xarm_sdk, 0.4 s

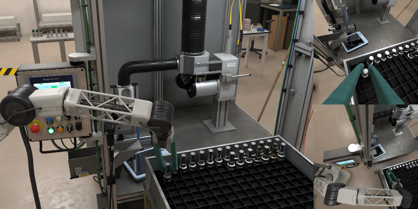R 957 625 857, -15 45 -88, 95 31 0, 19. Camera 1518 -487 1767, -44 79 -43, 87 48 0
arm.set_servo_cartesian([957.1, 625.0, 856.8, -179.8, -28.3, 107.9])
arm.set_gripper_position(83)

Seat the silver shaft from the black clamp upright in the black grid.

arm.set_servo_cartesian([957.9, 624.6, 855.9, -179.8, -28.1, 107.9])
arm.set_gripper_position(0)
